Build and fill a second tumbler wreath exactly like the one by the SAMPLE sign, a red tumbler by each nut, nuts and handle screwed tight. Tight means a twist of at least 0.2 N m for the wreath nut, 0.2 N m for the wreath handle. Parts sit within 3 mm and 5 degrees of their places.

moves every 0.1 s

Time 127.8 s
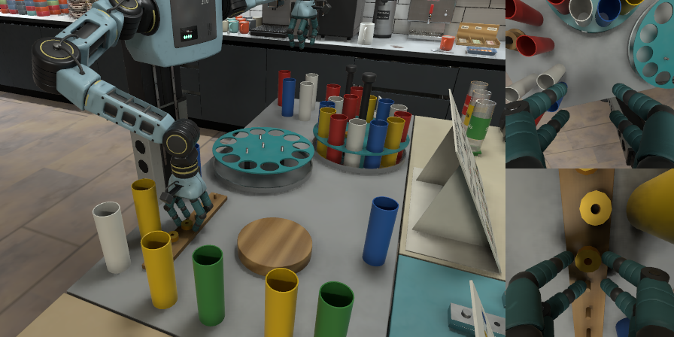C530 R463643433500600500408500538020t519480630i519516629m481512628r481494625e396554449 L542567580500600500440500420050t519533631i519467631m481467631r481533631e533528654

R499492501m500461477r500528482
R500477501t500527487i500464477m500477485r500518489
R500459501
R500445500
R499437501t499527488
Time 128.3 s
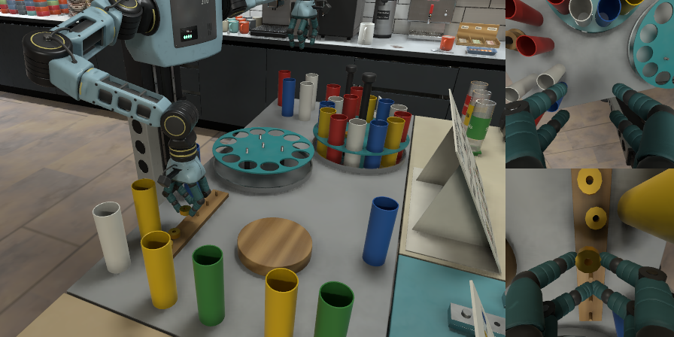C530 R463630433501600500408501538019t519481629i519516629m481507626r481498623e393550450 L542567580500600500440500420050t519533631i519467631m481467631r481533631e533528654

R500433500
R502440505500493501500
R506453512500479501500
R511467520500465501500e505493497
R513476524500457501500
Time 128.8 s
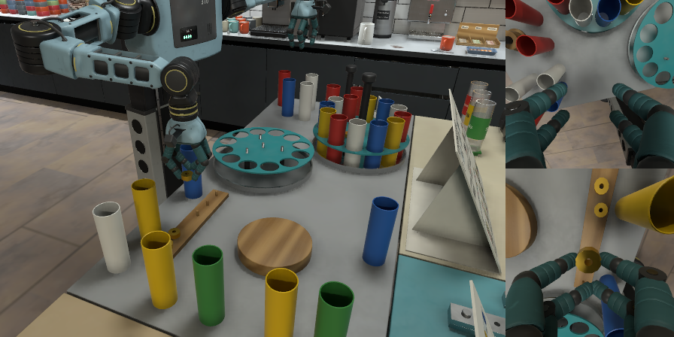C530 R465610436500600500402500521019t518481630i519516629m481507626r481498623e390544450 L542567580500600500440500420050t519533631i519467631m481467631r481533631e533528654

R514481526500455500500
R514484527500455500500
R514486527500455500500
R514488526500455500500
R515491526500455500500
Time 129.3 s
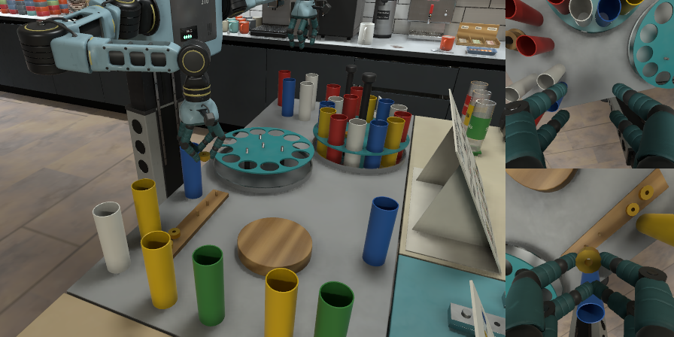C530 R471603448500600499413500451019t518481630i519516629m481507626r481498623e394544448 L542567580500600500440500420050t519533631i519467631m481467631r481533631e533528654

R515495526501455500500
R515498526501455500500
R514500526500455500500
R514501526500455500500
R514501527500455500500
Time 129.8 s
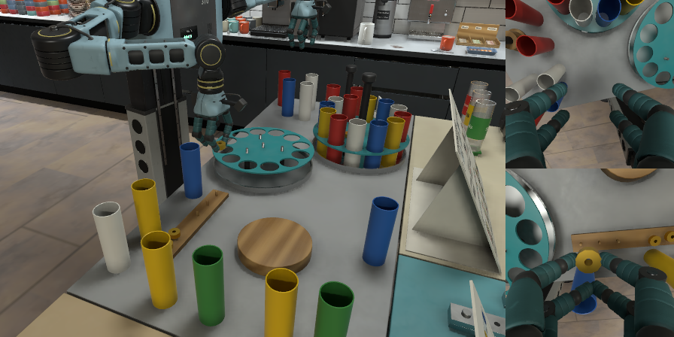C530 R478603459500600500460500408019t518481630i519516629m481507626r481498623e401546447 L542567580500600500440500420050t519533631i519467631m481467631r481533631e533528654

R514501527500455500500e520503497
R514500527500455499500e521502498
R514500526500455499500i499463477m500475483e520501498
R514501526500455500500
R514501527500455500500t501526488i499463477
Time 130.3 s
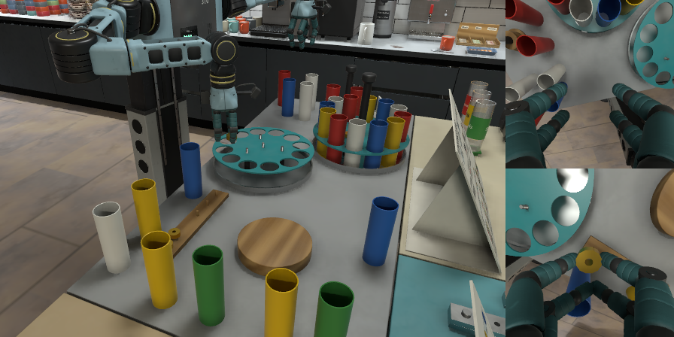C530 R483603468500600499517499402019t518482629i519517629m481507626r481498623e410548446 L542567580500600500440500420050t519533631i519467631m481467631r481533631e533528654

R514501527501455500500i499462476
R515502527501455500500i499462476
R515504526500455500500i499462476
R514507526500455500500i499462476
R514511526500455499500i499462476
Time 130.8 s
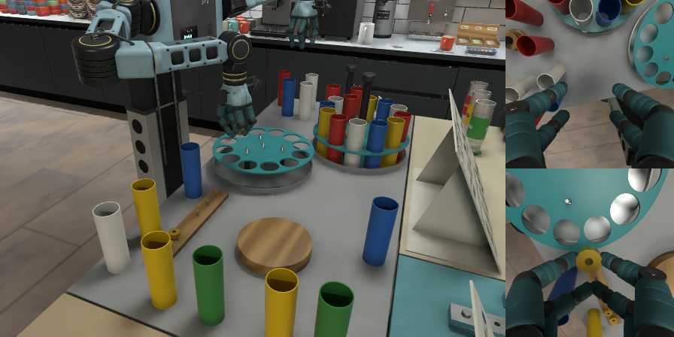C530 R490605481499600499578500437019t519482629i519517630m481507626r481498623e420550447 L542567580500600500440500420050t519533631i519467631m481467631r481533631e533528654

R514514527501455499500i499462476
R514515527501455499500i499462476
R513515526500457500500i499462476
R512513523500461500500i499462476
R510511519500468500500i499462476
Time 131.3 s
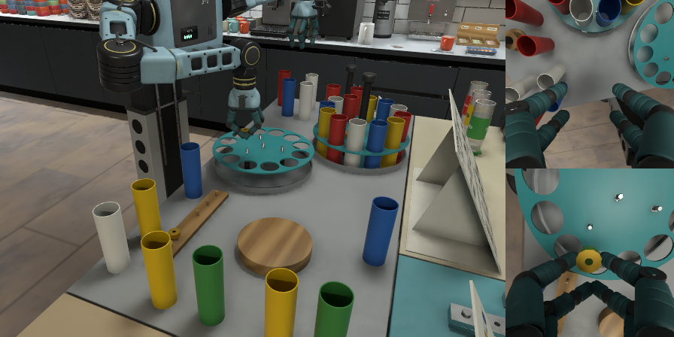C530 R496611491499600500600501494019t519482629i519517630m481507626r481498623e431553450 L542567580500600500440500420050t519533631i519467631m481467631r481533631e533528654

R508508515500475499500i499462476
R504506510500483499500t499525488i499462476
R502503505i499462476
R500501502
Ri499462475
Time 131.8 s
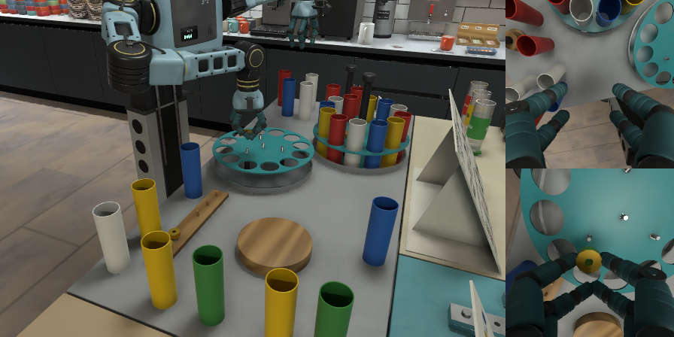C530 R497613494500600500599500513019t518482629i519517630m481507626r481498623e434554451 L542567580500600500440500420050t519533631i519467631m481467631r481533631e533528654

Ri499462475
Ri499462475
Ri499462475
Ri499462475
Ri499462475
R498500500i499462475
Ri499462475
Ri498462475
Ri498462475
Ri498462475
Ri498462475
R499500500i498462475
R499506503i498462475
R498513506i498462475
R498518507i498462475
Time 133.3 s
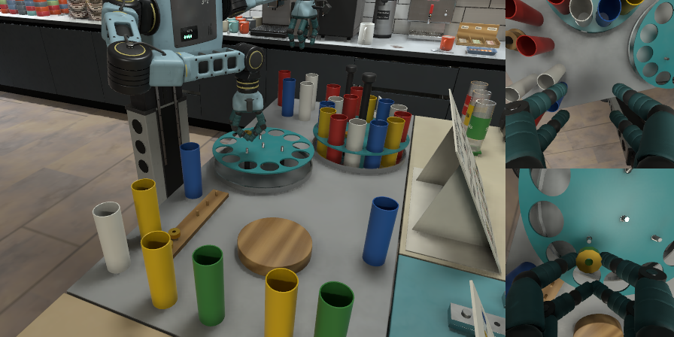C530 R497615495500600500599500513019t518482629i519517629m481507626r481498623e435555452 L542567580500600500440500420050t519533631i519467631m481467631r481533631e533528654

R498520504i498462475
R499519502i498462475
R499518500i498462475
R499512500i498462475
Ri498462475
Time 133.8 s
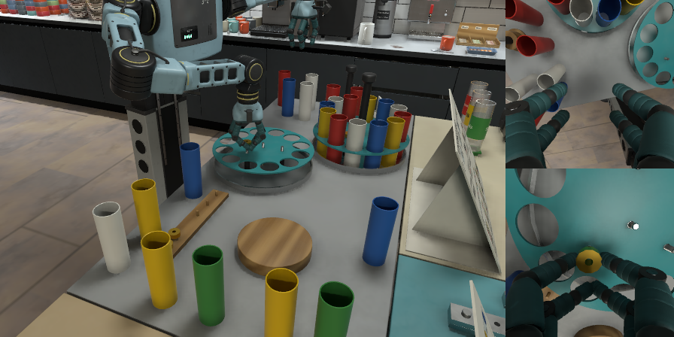C530 R497623496500600500599500513019t518482629i519517629m481507626r481498623e435558453 L542567580500600500440500420050t519533631i519467631m481467631r481533631e533528654

Ri498462475
Ri498462475
Rt501525489i498462475
Ri498462475
R499501500i498462475
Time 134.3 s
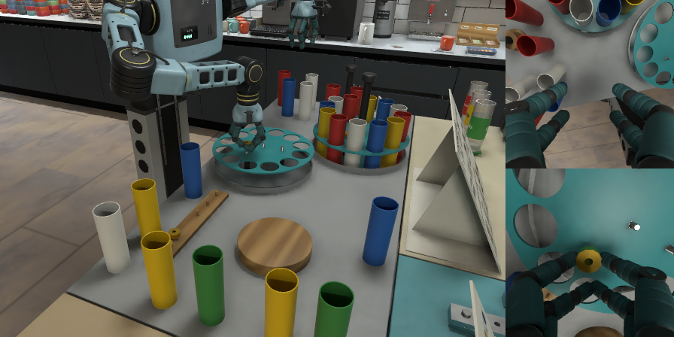C530 R497624496500600500599500513019t520481630i519517629m481507626r481498623e435559453 L542567580500600500440500420050t519533631i519467631m481467631r481533631e533528654

R499505500i498462475
R499506500i498462475
Rt499525489i498462475
Ri498463475
Ri498463476
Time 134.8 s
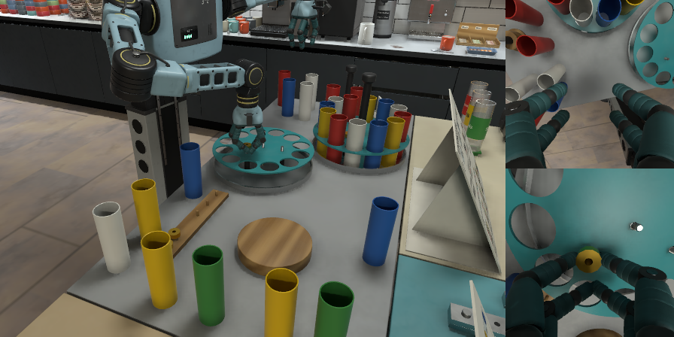C530 R497625496500600500599500513019t519481630i519517629m481507626r481498623e435559453 L542567580500600500440500420050t519533631i519467631m481467631r481533631e533528654

Ri498463476m500476484
Rt500524489i498463476r500518489
R498500501i498463476
R498502501i498463476
R498505500i498463476
R499506500i498463476
R499507500501503500500i498463476
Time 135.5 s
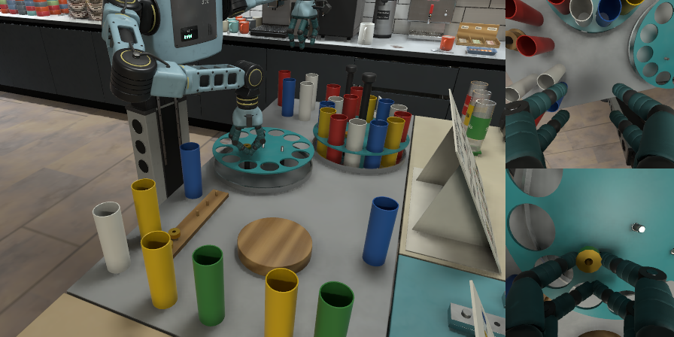C530 R497627496500600500599500513019t519481630i519517629m481507626r481498624e435560453 L542567580500600500440500420050t519533631i519467631m481467631r481533631e533528654

R495505500501523500500i498463476
R491502500500545500500i498463476
R488501502500563500500i498463476
R488501504500571501500i498463476
R489501506500573500500i498463476
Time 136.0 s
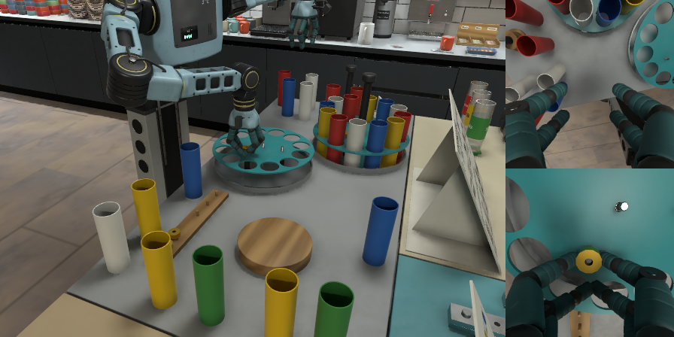C530 R494628497500600500589500455019t519481630i519517629m481507627r481498624e432563453 L542567580500600500440500420050t519533631i519467631m481467631r481533631e533528654

R490501508500574501500i498463476
R492501510500573500500i498463476
R494501511500573501500i498463476
R497501512500573500500i498463476
R499501512500574501500i498463476
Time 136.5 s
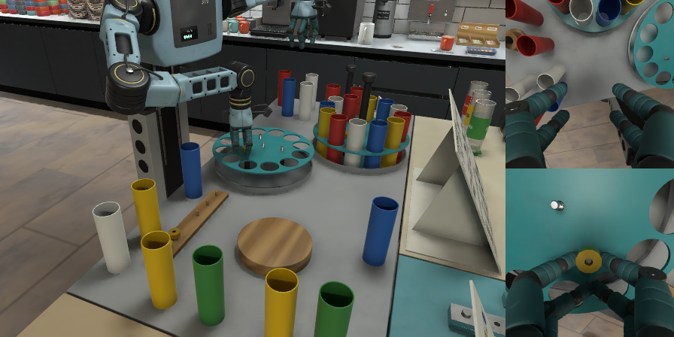C530 R492628500500600500517500401019t519481630i519517629m481507627r481498624e430568455 L542567580500600500440500420050t519533631i519467631m481467631r481533631e533528654

R501501511500574500500i498463476
R504501510500574500500i498463476
R506501509500573500500i498463476
R507501507501573500500i498463476
R509501505501573500500i498463476
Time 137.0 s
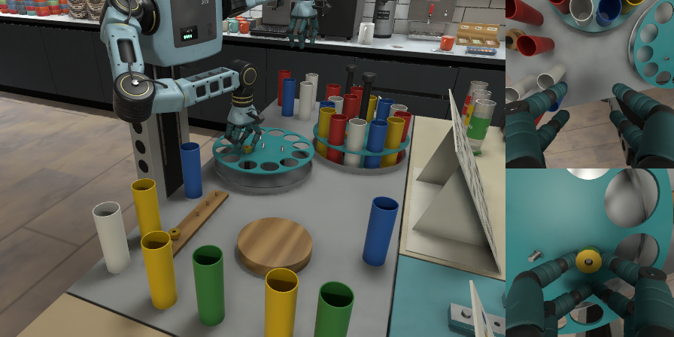C530 R494628504500600500417500444019t519481630i519517629m481507627r481498624e431575460 L542567580500600500440500420050t519533631i519467631m481467631r481533631e533528654

R510501503501574500500i498463476
R510501501500574501500i498463476
R510501498500574501500i498463476
R510501496500573500500i498463476
R508501494500573500500i498463476e502511511
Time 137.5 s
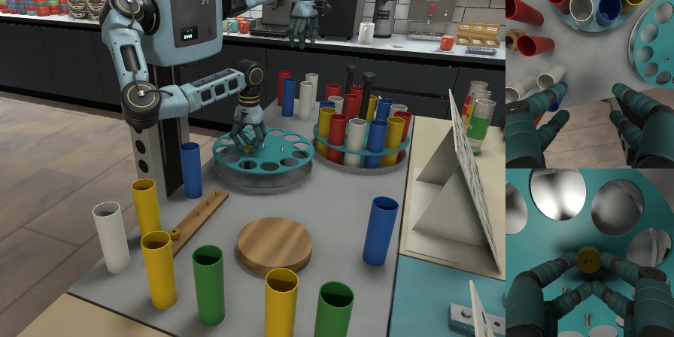C530 R498628505500600500410499544019t519481630i519517629m481507627r481498624e433582466 L542567580500600500440500420050t519533631i519467631m481467631r481533631e533528654

R507501492500574500500i498463476e501507507
R505501490500574500500i498463476e501501501
R503501489500574500500i498463475e499502501
R501501488500573500500i498463475e497499498
R498501488500573500500i498463475e494503500
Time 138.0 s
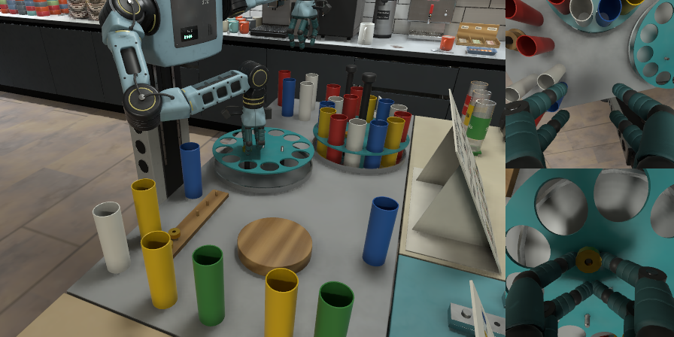C530 R501628501500600500493500600019t519481630i519517629m481507627r481498624e433584468 L542567580500600500440500420050t519533631i519467631m481467631r481533631e533528654

R496501489500570500500i498463475 Le499496501
R496501492500551500500i498463475
Ri498463475
Ri498463475r500518488
Ri498463475
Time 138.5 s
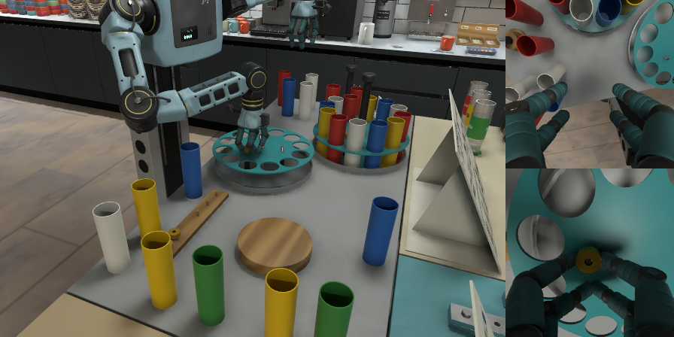C530 R500628499500600500555500584019t519481630i519517629m481507627r481498624e431586469 L542567580500600500440500420050t519533631i519467631m481467631r481533631e533527654

Ri498463475
Ri498463475
Rt500513496i499479490m500487493r500509495
Rt500499500i500500501m500501500r500500501
Rt500498500i500502500m500502500r500498500
Rt500496500i500504500m500503500r500496500
Rt500494500i500506500m500510501r500488503
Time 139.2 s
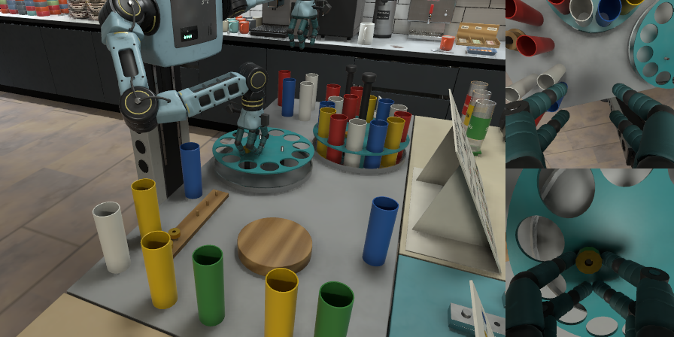C530 R500628498500600500555500584027t519478630i519520630m481511627r481495624e431586469 L542567580500600500440500420050t519533631i519467631m481467631r481533631e533527654

Rt500493501i500508501m500512503r500484505
Rt500496501i500505501m500512503r500484505
Rm500509502r500488504
R500499501500489500500r500492502
R501497504500468500500t499499501m500503501
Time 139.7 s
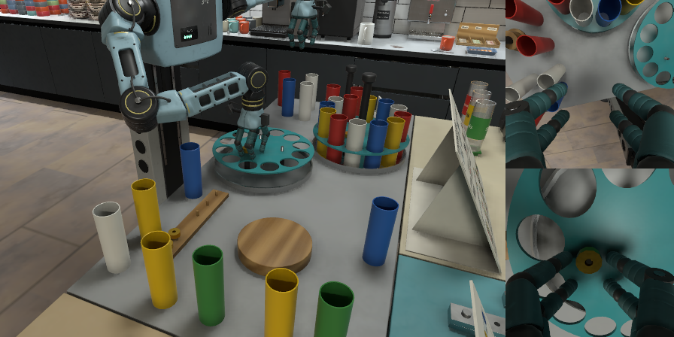C530 R500628499500600500550500587037t519473631i519526631m481525630r481476630e431586469 L542567580500600500440500420050t519533631i519467631m481467631r481533631e533527654

R501496507500448499500m500502501r500497501
R501497509500436499500t500501500
R499498510500433500500
R497499510500432500500r500499500
R495499510500432500500
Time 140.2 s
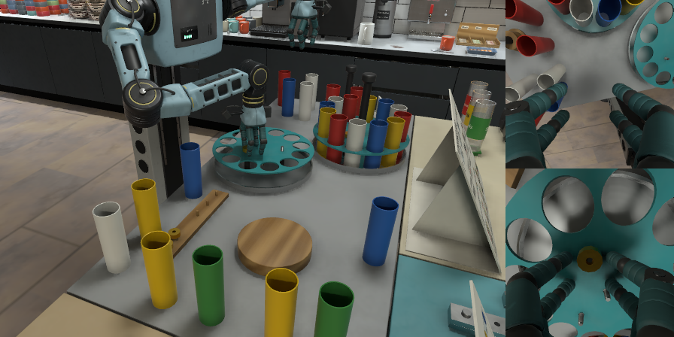C530 R501627502500600500463500593037t519473631i519526631m481526631r481474631e434580465 L542567580500600500440500420050t519533631i519467631m481467631r481533631e533527654

R493500509500432500500
R492500508500432500500
R490500506500432500500
R489499505501431500500
R488499503501431500500
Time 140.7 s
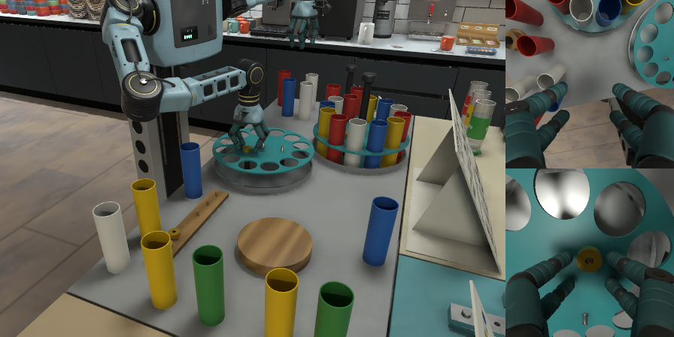C530 R497627505500600500402500521037t519473631i519526631m481527631r481473631e436574461 L542567580500600500440500420050t519533631i519467631m481467631r481533631e533527654

R488499501500432500500
R488499498500432500500
R489499496500432500500
R490499494500432500500
R491500493500432500500
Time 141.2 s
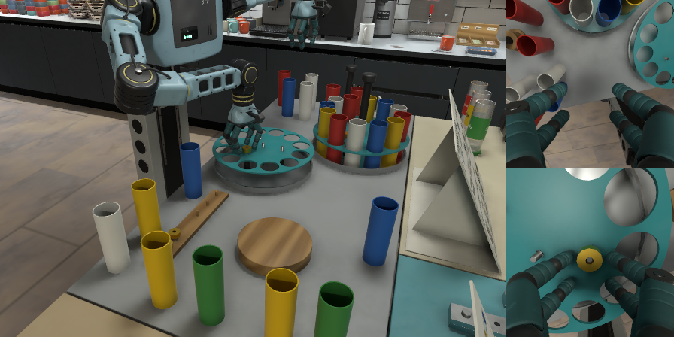C530 R493627504500600500428500431037t519473631i519526631m481527631r481473631e434568456 L542567580500600500440500420050t519533631i519467631m481467631r481533631e533527654

R492500491500432500500
R494500490501431500500
R496499489501432500500
R498500489500432500500
R501500489500432499500
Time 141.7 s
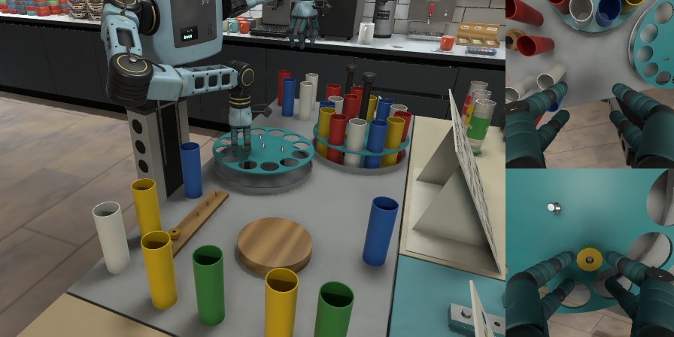C530 R492627500500600500518500402037t519473631i519526631m481527631r481473631e432562453 L542567580500600500440500420050t519533631i519467631m481467631r481533631e533527654

R503500490500431499500
R505499491500431500500
R506499492500432500500
R508499494500432500500
R509500496500432499500
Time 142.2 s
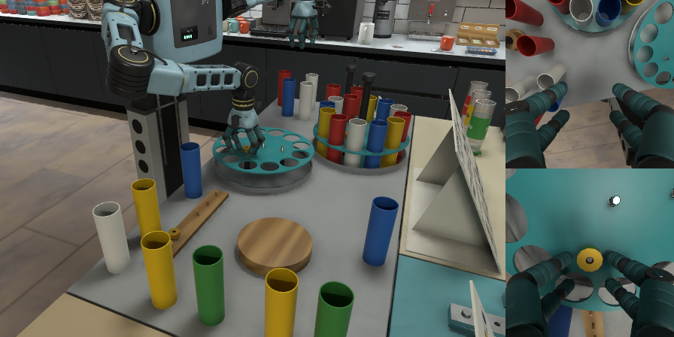C530 R494627497500600500587500451037t519473631i519526631m481527631r481473631e434557452 L542567580500600500440500420050t519533631i519467631m481467631r481533631e533527654

R509499498500431499500
R508499499500443499500
R504499500500464500500
hold
hold
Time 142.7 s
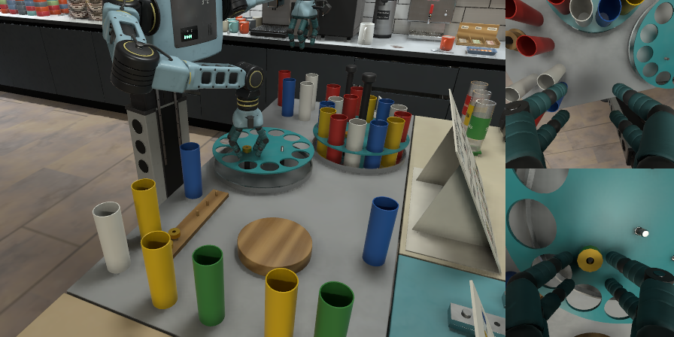C530 R497627496500600500598500520037t519473631i519526631m481527631r481473631e437555452 L542567580500600500440500420050t519533631i519467631m481467631r481533631e533527654

R499500500
hold
Rt500506500i500495500m500494500r500506500
Rt500504499i500496499m500496499r500504499
Rt500512496i500482494m500481494r500518494
Rt500505500i500496500m500495500r500504500
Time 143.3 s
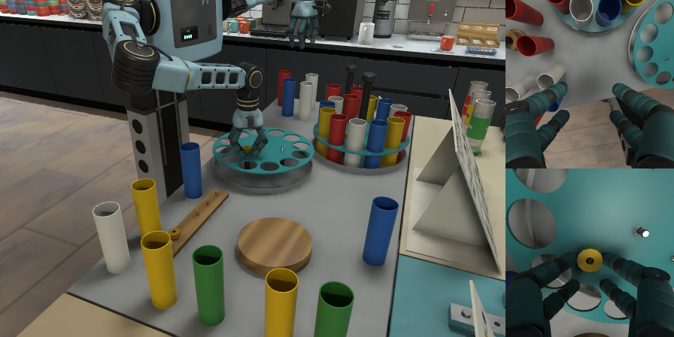C530 R497627496500600500598500520022t519481629i519519629m481516629r481483629e437555452 L542567580500600500440500420050t519533631i519467631m481467631r481533631e533527654

Ri500503501m500497501r500502501
Rt500496502m500501503r500499503
Rt500497500m500499501r500502501
Rt500511496i500484495m500486494r500514495
Rt500523490i500469486m500472484r500528485
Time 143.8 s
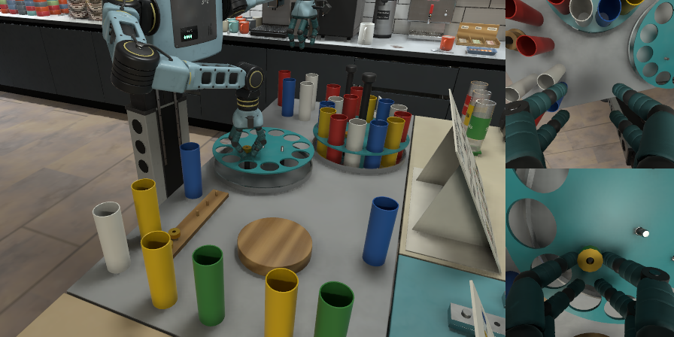C530 R497627496500600500598500520021t519482630i519519630m481509628r481490629e437555452 L542567580500600500440500420050t519533631i519467631m481467631r481533631e533527654

Rt500499500i500500501m500500501r500499500
Rt500509497i500485495m500493498r500507498
Rt500518492i500471486m500480489r500520489
R498500500500503500500t500523489i500465481m500473482r500527483
R495500500500522500500t500521490i500468482m500477484r500523485
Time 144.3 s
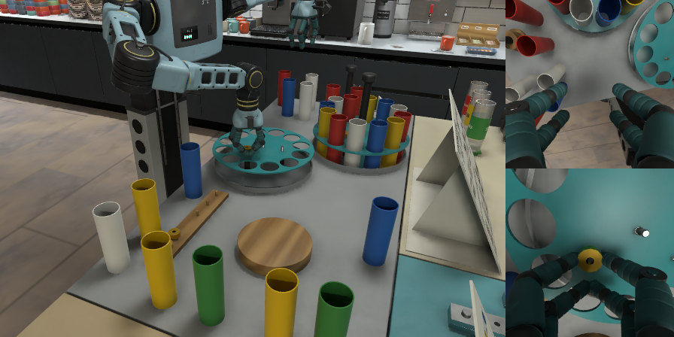C530 R497627496500600500598500519020t519483630i519518630m481505628r481494627e437555452 L542567580500600500440500420050t519533631i519467631m481467631r481533631e533527654

R492499500500543500500t500520492i500469484m500478486r500522487
R490499501500559500500t500519492i500471485m500479487r500521488
R489499503500566500500t500518493i500471486m500480488r500520489
R489499505500568500500i500472487m500481489r500519489
R490499507500568500500t500517493i500473487m500482489r500518489
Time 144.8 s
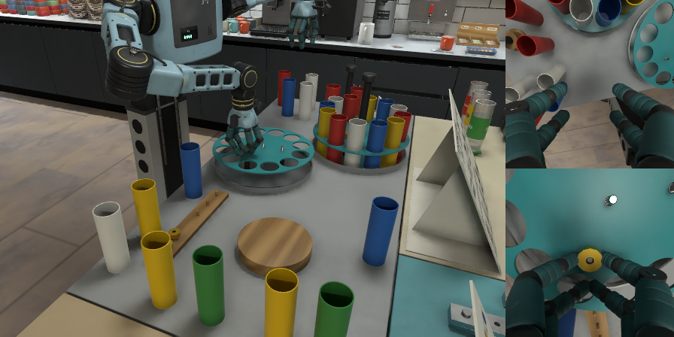C530 R493627497500600500579500439020t519482630i519518630m481505628r481495628e433558452 L542567580500600500440500420050t519533631i519467631m481467631r481533631e533527654

R492500508501568501500t500517494i500474488m500482490r500517490
R494500509501568500500t500516494i500475488m500483490
R495500510501568500500i500476489m500484491r500516491
R498500511500568500500t500515495i500477490r500515492
R500499511500569501500m500485492r500514492
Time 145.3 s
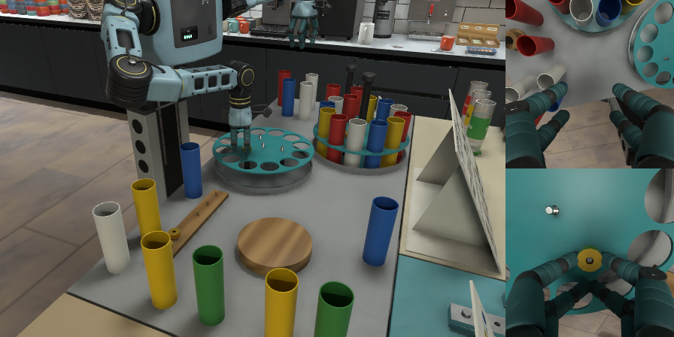C530 R492627501500600500494500400020t519482630i519518630m481505628r481494628e432563453 L542567580500600500440500420050t519533631i519467631m481467631r481533631e533527654

R502500510500569501500i500478491m500486492
R504500509500569500500t500514495r500513493
R505500508500568500500t500514495i500480491m500487493
R506500507500568500500t500513495r500512493
R508500505500568500500i500480492m500488493r500512494e506512509
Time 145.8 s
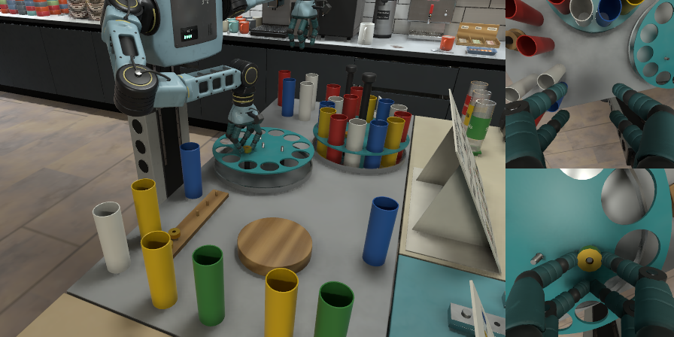C530 R494627505500600500414500450020t519482630i519518630m481505628r481494628e434569457 L542567580500600500440500420050t519533631i519467631m481467631r481533631e533527654

R509500503500568500500i500481492r500511494
R509500501500568500500m500488494
R509500499500568500500
R509500497500569500500
R508500495500569500500
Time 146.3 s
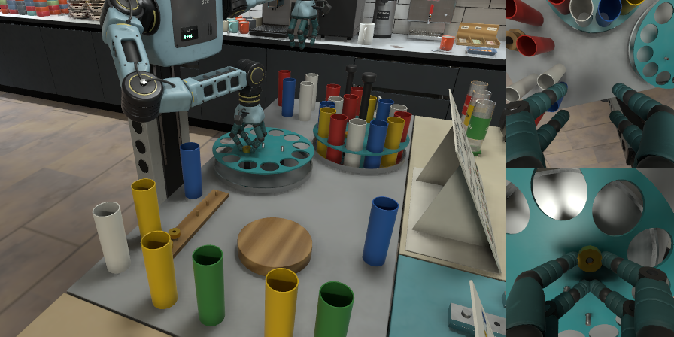C530 R498627505500600500410500544020t519482630i519518630m481505628r481494628e435575461 L542567580500600500440500420050t519533631i519467631m481467631r481533631e533527654

R507500493500569500500
R505500492500568500500
R504500491500568500500
R502500490500568500500
R500500489500568500500
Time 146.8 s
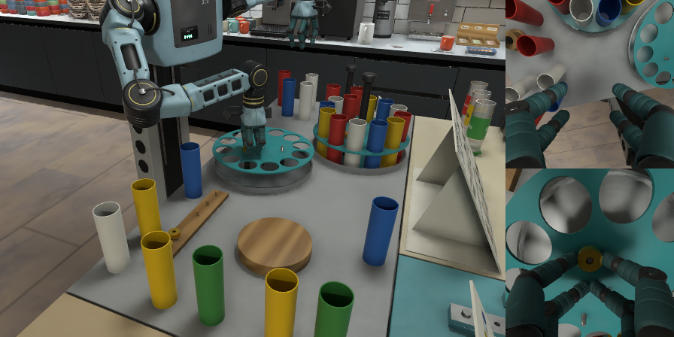C530 R501628502500600500477500597020t519482630i519518630m481505628r481494628e434580465 L542567580500600500440500420050t519533631i519467631m481467631r481533631e533527654

R498500489500568500500
R496500490500565500500i500480491m500487493r500512493
R496500493500547500500
hold
hold
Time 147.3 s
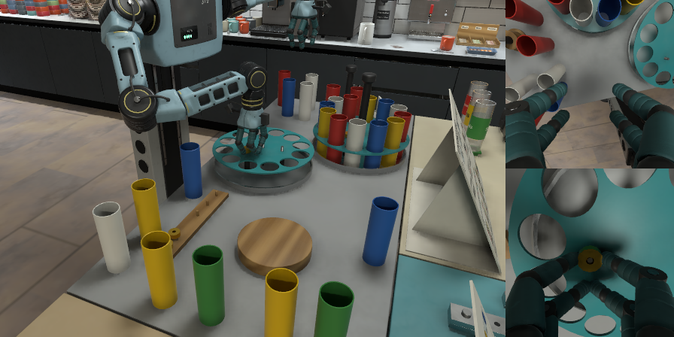C530 R500628498500600501553500585020t519482630i519519630m481505628r481494628e431585468 L542567580500600500440500420050t519533631i519467631m481467631r481533631e533527654

Ri500478491r500513494
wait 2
Rt500507498i500489496m500493497r500507497
Rt500501500i500501500m500499500r500500499
Rt500498500i500502500m500502500r500498500
Rt500496500i500504500m500504500r500496500
Rt500491500i500508500m500515501r500486501
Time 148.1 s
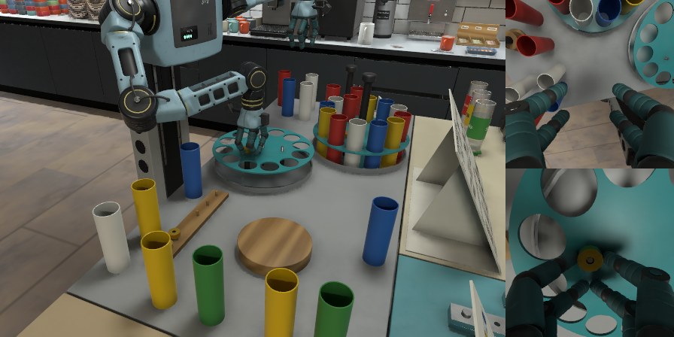C530 R500628498500600500554500584027t519479630i519522631m481509629r481491628e431585468 L542567580500600500440500420050t519533631i519467631m481467631r481533631e533527654

Rt500491500i500508500m500516502r500485502
Rt500496500i500503500m500514502r500486502
Rm500509501
R499499502500489500500r500495501
R501499505500468500500
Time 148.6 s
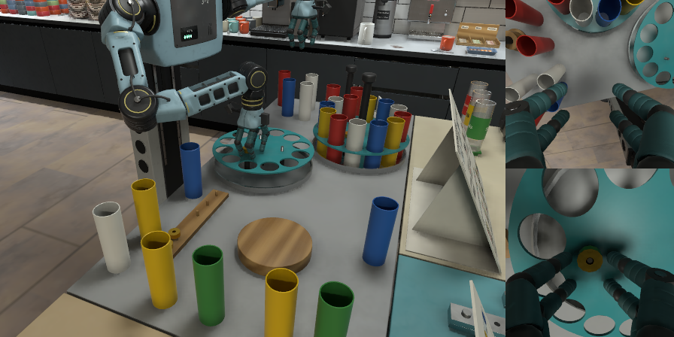C530 R500628499500600500549500587038t519473631i519527631m481525631r481475631e431585468 L542567580500600500440500420050t519533631i519467631m481467631r481533631e533527654

R502499508500448500500
R501500510500436500500r500499500
R499500510500432499500
R497499510500432499500r500499500
R495499510500432499500
